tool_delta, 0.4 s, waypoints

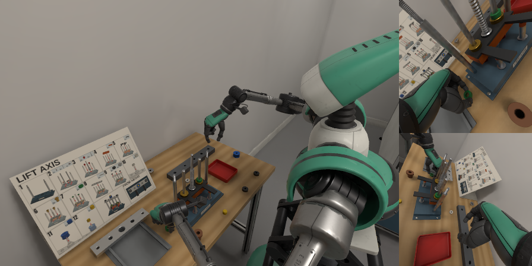R 69 536 840, 1 100 1, -95 1 -31, 17, tips 15 25 124, 15 69 125, 6 44 74, -10 40 66, -21 39 59. L -102 707 524, 0 100 0, 48 0 -88, 9, tips 15 -30 124, 16 -64 126, 7 -45 64, -10 -42 57, -21 -41 52. Base. Camera 1498, 1 51 86, 100 -1 0

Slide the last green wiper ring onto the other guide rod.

R500500499500500500499t500500500i500500500m500500500r500500500l500500500 L497502440500500526491t500495499i500506499m500500502r500500502l500500501 B500500500
